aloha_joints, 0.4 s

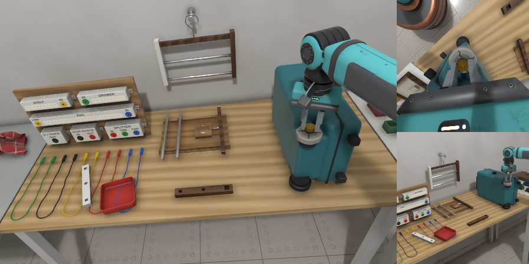R joints 6 -5 96 0 89 41, 600 -59 1045, 0 0 -100, 73 68 0, 24. Camera 160 393 1570, 72 -22 -66, -39 -91 -12
[0.108, -0.090, 1.680, 0.000, 1.550, 0.712, 0.22]

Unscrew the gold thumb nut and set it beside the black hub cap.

[0.107, -0.090, 1.680, -0.001, 1.551, -0.234, 0.00]
